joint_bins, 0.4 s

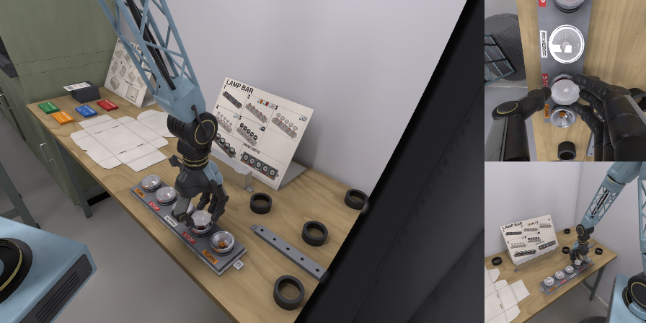R joints 38 21 7 138 -7 20 0, 424 -227 928, 2 -1 -100, 90 -44 2, 52, tips 0 -38 176, 30 22 178, 0 37 178, -30 23 178. Torso joints 528. Camera -54 -470 1487, 79 22 -58, 30 -95 4

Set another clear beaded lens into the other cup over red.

126 133 126 129 127 122 129 62 128 128 128 128 128 128 128 128 128 128 128 128 128
